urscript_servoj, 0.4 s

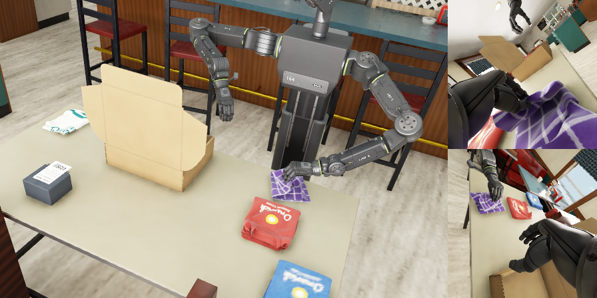R joints 107 91 -118 138 79 -46 4, 370 -245 222, 0 0 -100, 71 71 0, 44, tips 13 11 104, 18 68 106, 3 68 105, -11 68 102, -23 70 92. L joints 63 49 -113 103 52 16 5, 418 55 56, 19 -50 -84, -29 79 -54, 0, tips 13 -31 105, 18 -42 106, 7 -43 106, -11 -39 103, -23 -40 92. Torso joints 787. Base. Camera 1671 240 1031, -77 -28 -58, -40 91 9
servoj([1.8633, 1.5860, -2.0585, 2.4145, 1.3758, -0.7971, 0.0739]) # right
rq_move(116) # right
set_thumb([0.013, 0.011, 0.104]) # right
set_index([0.018, 0.068, 0.106]) # right
set_middle([0.003, 0.068, 0.105]) # right
set_ring([-0.011, 0.068, 0.102]) # right
set_little([-0.023, 0.070, 0.092]) # right
servoj([1.0994, 0.8628, -1.9800, 1.7950, 0.9044, 0.2745, 0.0788]) # left
rq_move(255) # left
set_thumb([0.013, -0.031, 0.105]) # left
set_index([0.018, -0.042, 0.106]) # left
set_middle([0.007, -0.043, 0.106]) # left
set_ring([-0.011, -0.039, 0.103]) # left
set_little([-0.023, -0.040, 0.092]) # left
set_torso([0.787])
set_base([0.000, 0.000, 0.0000])

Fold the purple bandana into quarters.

set_thumb([0.013, 0.010, 0.105]) # right
servoj([1.0398, 0.8888, -1.9992, 1.7340, 0.8639, 0.4479, 0.0786]) # left
set_thumb([0.016, -0.063, 0.089]) # left
set_index([0.016, -0.025, 0.098]) # left
set_middle([0.004, -0.033, 0.101]) # left
set_ring([-0.011, -0.038, 0.103]) # left
set_base([0.000, 0.000, -0.0001])
